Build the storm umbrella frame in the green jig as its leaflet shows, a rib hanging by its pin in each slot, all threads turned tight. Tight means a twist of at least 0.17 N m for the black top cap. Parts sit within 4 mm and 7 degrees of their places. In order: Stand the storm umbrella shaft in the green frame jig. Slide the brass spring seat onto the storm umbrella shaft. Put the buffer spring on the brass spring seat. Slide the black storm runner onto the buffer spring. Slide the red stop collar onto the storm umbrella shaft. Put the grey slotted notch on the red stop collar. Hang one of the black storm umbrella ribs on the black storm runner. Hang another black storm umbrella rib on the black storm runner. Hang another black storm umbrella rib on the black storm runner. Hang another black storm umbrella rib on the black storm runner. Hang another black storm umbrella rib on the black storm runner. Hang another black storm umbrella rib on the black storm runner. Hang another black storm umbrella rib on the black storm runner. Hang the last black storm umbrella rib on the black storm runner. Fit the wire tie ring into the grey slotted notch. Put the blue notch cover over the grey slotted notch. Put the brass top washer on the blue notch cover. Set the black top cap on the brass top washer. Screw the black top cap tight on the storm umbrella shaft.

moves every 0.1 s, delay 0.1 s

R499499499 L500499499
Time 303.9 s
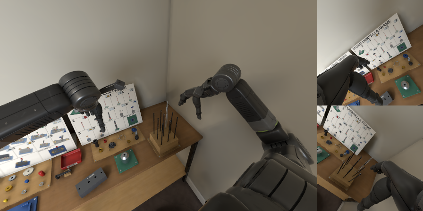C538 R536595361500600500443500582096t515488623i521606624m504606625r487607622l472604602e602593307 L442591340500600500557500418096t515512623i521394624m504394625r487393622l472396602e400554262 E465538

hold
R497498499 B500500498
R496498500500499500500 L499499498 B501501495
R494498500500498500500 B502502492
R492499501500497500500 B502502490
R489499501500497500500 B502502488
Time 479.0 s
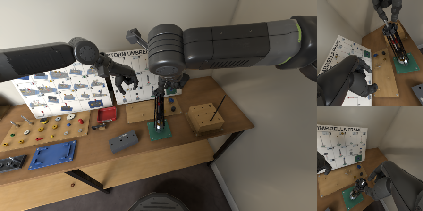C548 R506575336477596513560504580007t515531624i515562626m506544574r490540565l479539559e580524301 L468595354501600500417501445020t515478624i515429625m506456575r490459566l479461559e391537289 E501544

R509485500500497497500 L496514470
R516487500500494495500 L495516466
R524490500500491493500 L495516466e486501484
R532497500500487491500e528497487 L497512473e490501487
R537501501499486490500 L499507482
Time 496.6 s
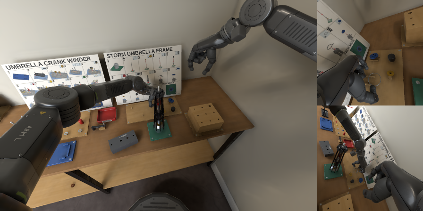C548 R539570357500600500415500552020t515522624i515571626m507544574r490540566l479539559e609539289 L499641379515598488434501425031t516485607i516421607m506456574r491460566l479462559e430569309 E501544

hold
R498498499
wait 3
L500502499500500499500
L500506498501500498500
L500511497501500498500
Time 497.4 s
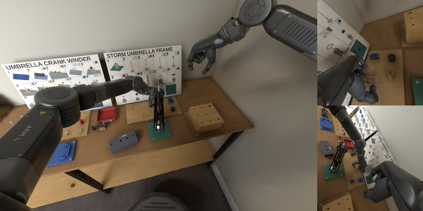C548 R538570357500600500415500552020t515522624i515571626m507544574r490540566l479539559e609539289 L499642379515598488434501425031t516485607i516421607m506456574r491460566l479462559e430571308 E501544

L500513498501500498500
L501511498e505508499
L501507498e504504500
L501503498
hold
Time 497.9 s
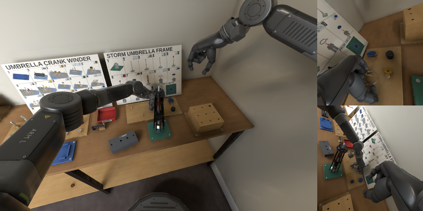C548 R538570357500600500415500552020t515522624i515571626m507544574r490540566l479539559e609539289 L499647379518598489434504425031t516485607i516421607m506456574r491460566l479462559e431574308 E501544

hold
Lt500498499i500503500
Lt500496499i500505500
hold
Lt501495500i501505500
Lt501496500i501505500
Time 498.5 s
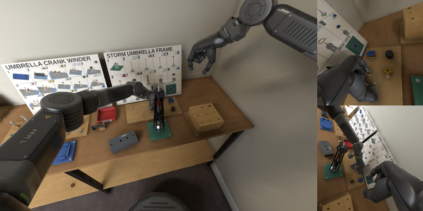C548 R538569357500600500415500552020t515522624i515571626m507544574r490540566l479539559e609539289 L500648378517598489434503425025t516481606i516426607m506456574r491460566l479462559e431574308 E501544

Li501505500
Lt500501500i500501500l500499500
Lt499499499i500502499m500500497r499500497l500499498
hold
Lt500497499i500503499m500500497r500500497l501500497
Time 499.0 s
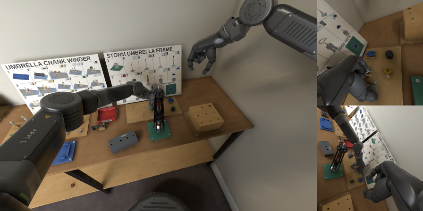C548 R538570357500600500415500552020t515522624i515571626m507544574r490540566l479539559e609539289 L500648378518598489434504425023t516480607i517428608m506456573r490460565l479461558e431574308 E501544

Lm500500497r500500497l500500498
Lm500500497l500500498
Lm500500497r500499498l500499498
hold
L499498499
L499497499
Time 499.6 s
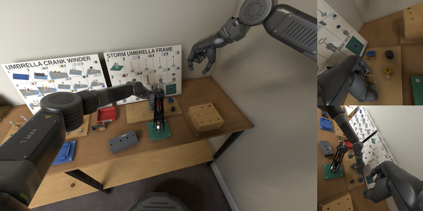C548 R538570357500600500415500552020t515522624i515571626m507544574r490540566l479539559e609539289 L500648378517598489434504425023t517480607i517428608m506456568r490459561l479460554e431574308 E501544

L499493499
L498487499500499499500
L496483499500496499500
L492482498500493499500
L488486497500488498500
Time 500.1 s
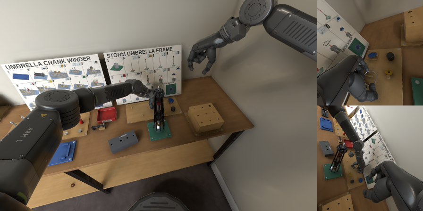C548 R538570357500600500415500552020t515522624i515571626m507544574r490540566l479539559e609539289 L499643378519598490437504423022t517480607i517428608m506456568r490459561l479460554e427569308 E501544

L484491497500485498500e486473501
L482496497500482498500e490471501
L481498497499481497500e492475500
L481499495499481497500e489484498
L481500495499481497500e484497495
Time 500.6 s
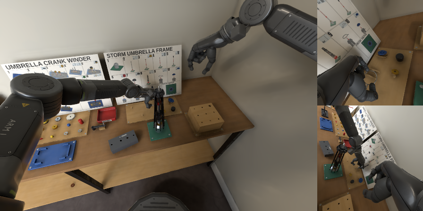C548 R538569357500600500415500552020t515522624i515571626m507544574r490540566l479539559e609539289 L491640378524597495460506408022t517480607i517428608m506456568r490459561l479460554e420557308 E501544

L481500496500480497500e479510492
L481499497500479497500
L480498497500479497500
L481499496500480497500
L482500494500480497500
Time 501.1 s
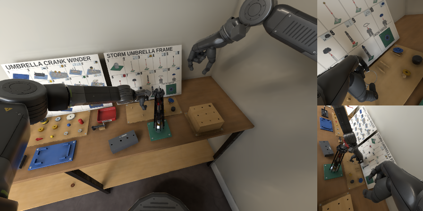C548 R538570357500600500415500552020t515522624i515571626m507544574r490540566l479539559e609539289 L482640377529596504494506400022t517480607i517428608m506456568r490459561l479460554e410563303 E501544

L484500492500480497500
L486499489500480497500
L488499486500481497500
L489500484500481497500e494506496
L490500483500481498500
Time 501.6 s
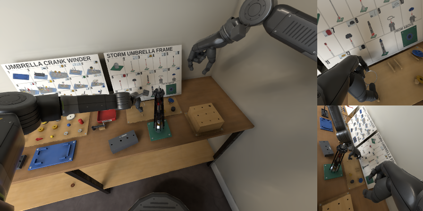C548 R538570357500600500415500552020t515522624i515571626m507544574r490540566l479539559e609539289 L474640372531594515528506404022t517480607i517428608m506456568r490459561l479460554e405568300 E501544

L490500482500480498500
L490499482500480497500
L490499482500480497500
L490499483499480497500
L490500483499481497500i501504499e503505500
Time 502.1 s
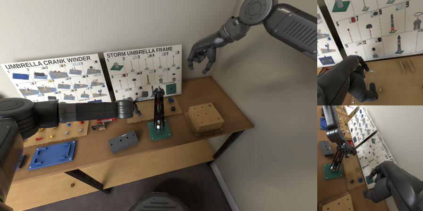C548 R538569357500600500415500552020t515522624i515571626m507544574r490540566l479539559e609539289 L469640364529592525559504420022t517480607i517428608m506456568r490459561l479460554e403572298 E501544

L491502483499482498500t499497499i501505499r500499499
L492505485500484498500t499498499i501504499m500500499
L494510488500487498500
L496513492500491499500
L498514495500495500500m500500501
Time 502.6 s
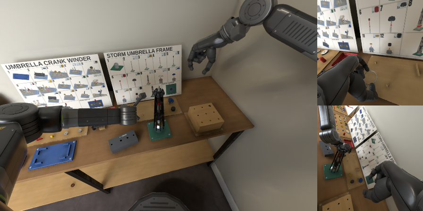C548 R538569357500600500415500552020t515522624i515571626m507544574r490540566l479539559e609539289 L465643358525591532579500439022t516480607i517428608m506456567r490458560l479460554e405576298 E501544

L499512498
L499508499500499500500
L499504500t500499499i500502499
L500501499t500499500i500501500m500500499
Lt500501500i500499500
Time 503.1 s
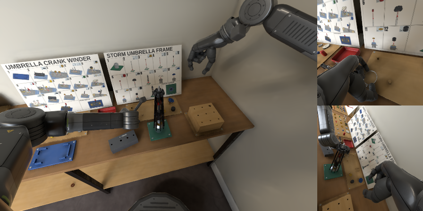C548 R538569357500600500415500552020t515522624i515571626m507544574r490540566l479539559e609539289 L464648357523592533581500442022t516479606i517428608m506456568r490458560l479460554e406579297 E501544

Lt500502500i500498500
Lt499503500i500497500
Lt499505501i499494500m500500503r500500502l500500502
Li499496500m500500505l500501503
Lm500500505r499500503l500502503
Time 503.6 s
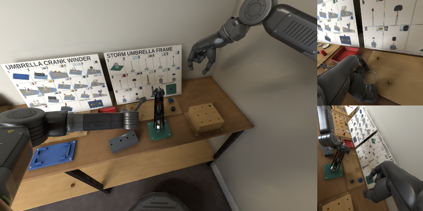C548 R538569357500600500415500552020t515522624i515571626m507544574r490540566l479539559e609539289 L464648357523592533581500442028t516483607i516423608m506456569r490458561l479460555e406579297 E501544

Lm500500504l501501503
Lr500500502l500500502
Lt500501500r500500502
Lm500500501l500500501
Lr500501501
Lr500501501
hold
L500499499t500501499r500501501
L500496499
L500493499500501500500e499494502
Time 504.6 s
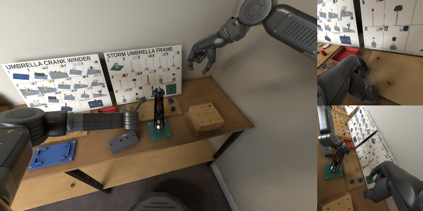C548 R538569357500600500415500552020t515522624i515571626m507544574r490540566l479539559e609539289 L464648357524592533581500442030t516485607i516422608m506457574r490460566l478461559e406579297 E501544

L500489500500503501500e497491502
L499487500500506502500t499500500e495490500
L499488500500510503500t499500500e492490498
L499491500500513503500t500499500e490489497
L499494500500516504500t501500500
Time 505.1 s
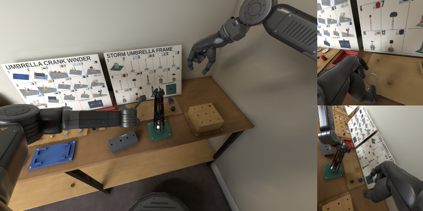C548 R538569357500600500415500552020t515522624i515571626m507544574r490540566l479539559e609539289 L464643357524593529573502432030t515484607i516422608m506457574r490460566l478461559e403574297 E501544

L499495500500517505500
L500497500499518505500
L500497500499518505500
L500497500499519505500
L500497499500519505500e492488497
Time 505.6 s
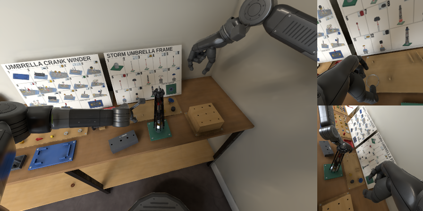C548 R538570357500600500415500552020t515522624i515571626m507544574r490540566l479539559e609539289 L464642357524595521551506414030t516484607i516422608m506457574r490460566l478461559e398570295 E501544

L499497500500519505500
L500497500500518505500
L499497500499518505500
L500497499499518505500
L500496500500518505500
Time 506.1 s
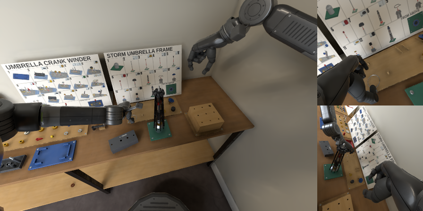C548 R538570357500600500415500552020t515522624i515571626m507544574r490540566l479539559e609539289 L464641357521597513521509403030t516485607i516422608m506457574r490460566l478461559e394564293 E501544

L500497500500518505500e497487500
L500497500500518505500
L500497500499519505500
L500497499499518505500
L501497499499518505500
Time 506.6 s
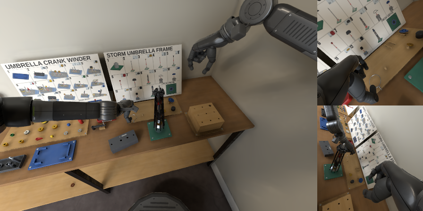C549 R538569357500600500415500552020t515522624i515571626m507544574r490540566l479539559e609539289 L464640357515599506488508401030t516485607i516422608m506457574r490460566l478461559e393558293 E501544

L501497499500518505500
L501497500500519505500
L500497500499518505500e507484505
L500497500499518505500e506485504
L501498499499518505500e508487505
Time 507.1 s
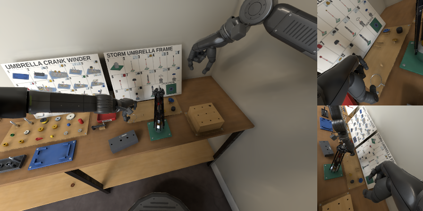C548 R538569357500600500415500552020t515522624i515571626m507544574r490540566l479539559e609539289 L464640357507600502454504411030t516485607i516422608m506457574r490460566l478461559e396550295 E501544

L501499498500518505500e509489506
L500500500500515504500e508491505
L500503499500512503500e506498504
L500504500500507502500
L501505498500504501500e501507501
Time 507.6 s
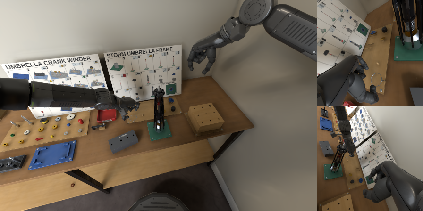C548 R538569357500600500415500552020t515522624i515571626m507544574r490540566l479539559e609539289 L464641357501600500435501424030t516485607i516422608m506457574r490460566l478461559e399548297 E501544

L500503498e499507500
hold
hold
hold
L500499499
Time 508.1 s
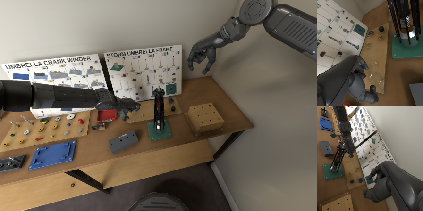C548 R538569357500600500415500552020t515522624i515571626m507544574r490540566l479539559e609539289 L464642357500600500434500425030t516485607i516422608m506457574r490460566l478461559e398549297 E501544

hold
hold
L501500499
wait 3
L500504499
L500509499500500501500e501511501
L499512499e498515499
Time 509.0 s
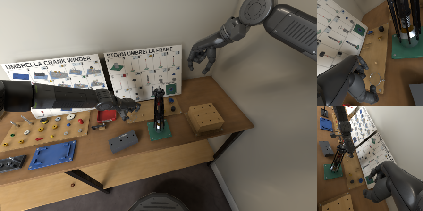C548 R538569357500600500415500552020t515522624i515571626m507544574r490540566l479539559e609539289 L464643357500600500434500425030t516485607i516422608m506457574r490460566l478461559e399551297 E501544

L499511499e500515500
L499507499e500509500
hold
hold
hold
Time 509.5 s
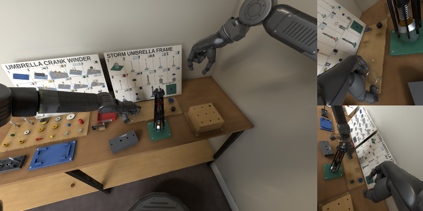C548 R538569357500600500415500552020t515522624i515571626m507544574r490540566l479539559e609539289 L464647357499600500434500425030t516485607i516422608m506457574r490460566l478461559e398555297 E501544

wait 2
L500500499
L500501499e499506499
L500502499e498509498
L499503500e498509498
L499503499e499507499
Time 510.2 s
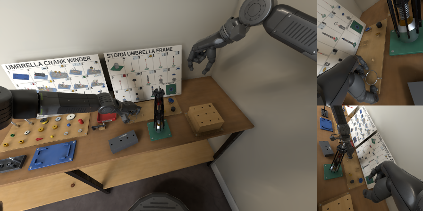C548 R538570357500600500415500552020t515522624i515571626m507544574r490540566l479539559e609539289 L464648357500600500434500425030t516485607i516422608m506457574r490460566l478461559e398558297 E501544

L500503499
L500499499i500499500
hold
hold
hold
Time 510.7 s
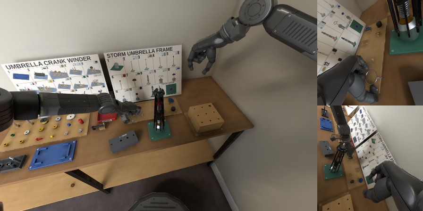C548 R538569357500600500415500552020t515522624i515571626m507544574r490540566l479539559e609539289 L464648357499600500434500425030t516484607i516422608m506457574r490460566l478461559e397558296 E501544

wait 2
Lt500498499i500502500
Lt500495499i500505500
L500500499
Lt501495500i501505500
Li501505500
Li500505500
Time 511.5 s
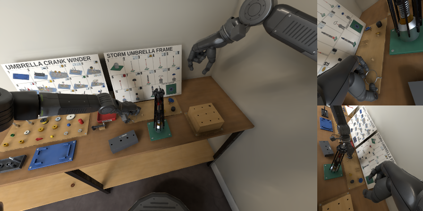C548 R538569357500600500415500552020t515522624i515571626m507544574r490540566l479539559e609539289 L464649357500600500434500425022t517479606i517427608m506457574r490460566l478461559e397558296 E501544

Lt499502500i500501500
Lt499499499i500503499m500500498r500500498l501500498
Lm500500497r500500497
Lt500497499m500500497l501500497
Li500503499m500500497r500500497
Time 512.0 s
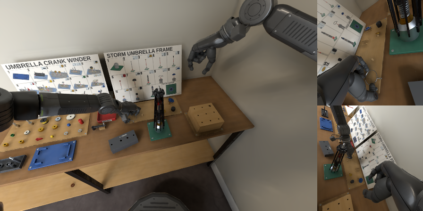C548 R538569357500600500415500552020t515522624i515571626m507544574r490540566l479539559e609539289 L464649357500600500434500425022t516480607i517428607m506456571r490460563l479461557e397558296 E501544

Lt500497499m500500497r500500497l500500498
Lm500500497l500499498
Lm500500497r500499498
L500499499
L500498499
L501493499r500499499l500499499
L501486499500499500500
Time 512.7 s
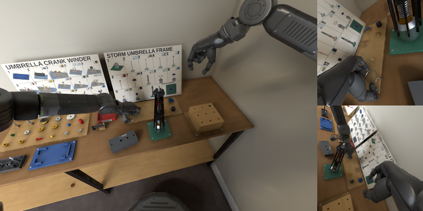C548 R538570357500600500415500552020t515522624i515571626m507544574r490540566l479539559e609539289 L464648357499600500434500425022t516479607i517428607m506456567r490459560l479460555e397558296 E501544

L502478498500497500500
L504472497500493500500
L507467495500490500500
L510463494500486500500
L512462493500483500500e499486499
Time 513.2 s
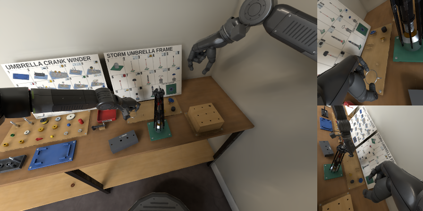C548 R538569357500600500415500552020t515522624i515571626m507544574r490540566l479539559e609539289 L466636356500600500442500419022t516479606i517428608m506456567r490459559l478459554e394553294 E501544

L513463493500481500500e503486502
L514463493500481500500e506485504
L514463492500481500500e509485506
L513463492500481500500e512483507
L513464492500481501500
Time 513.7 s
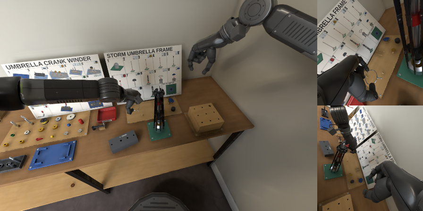C548 R538569357500600500415500552020t515522624i515571626m507544574r490540566l479539559e609539289 L472618353500600500471500404022t516479606i517428608m506456567r490459559l478459554e397545296 E501544

L513463492500481500500
L513464492499481500500
L514463492499481500500
L513463493500481501500e524476509
L513463492500481501500e525475507
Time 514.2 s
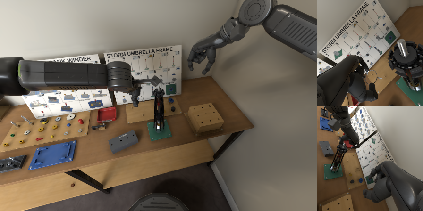C548 R538570358500600500415500552020t515522624i515571626m507544574r490540566l479539559e609539289 L479600349500600500504500400022t516479606i517428608m506456567r490459559l478459554e406536300 E501544

L513463492500481500500e526476506
L513464492499481500500e526478505
L513462493500481500500
L513465492500481500500
L515466491500481500500
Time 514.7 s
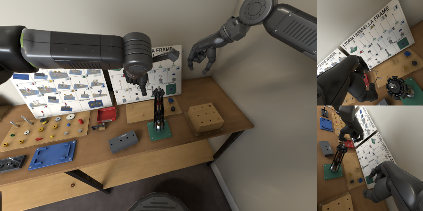C548 R538569357500600500415500552020t515522624i515571626m507544574r490540566l479539559e609539289 L485582346500600500537500407022t516479606i517428608m506456567r490459559l478459554e419525302 E501544

L517471490499481501500
L521478488499481501500e538477499
L523488486500482500500e539478497
L523498486501485500500e537485498
L519508489500489500500e531492499
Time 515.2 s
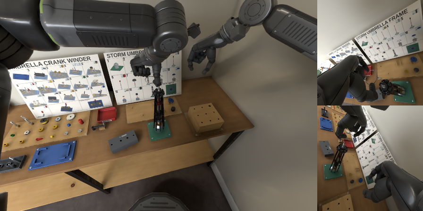C548 R538570357500600500415500552020t515522624i515571626m507544574r490540566l479539559e608539289 L495571340500600500565500424022t516479606i517428608m506456567r490459559l478459554e437515302 E501544

L513514493500492500500e523495499
L506516495e514499500
L502513497500498500500e506504502
L499507498
L499503499
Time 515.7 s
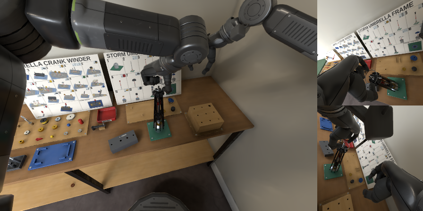C548 R538569357500600500415500552020t515522624i515571626m507544574r490540566l479539559e608539289 L500578338500600500572500431022t516479606i517428608m506456567r490459559l478459554e443515302 E501544

hold
hold
hold
L499499499500499500500
L498500499500497500500
L498501498501494500500
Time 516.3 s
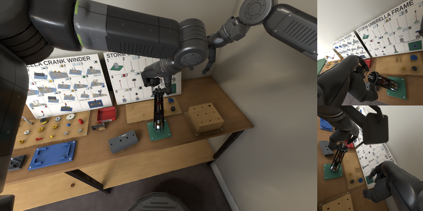C548 R538569357500600500415500552020t515522624i515571626m507544574r490540566l479539559e608539289 L501578338500600500573500431022t516479606i517428608m506456567r490459559l478459554e444515302 E501544

L498501498501493500500
L498502498501494501500
L498504499
L498505499
L499505499
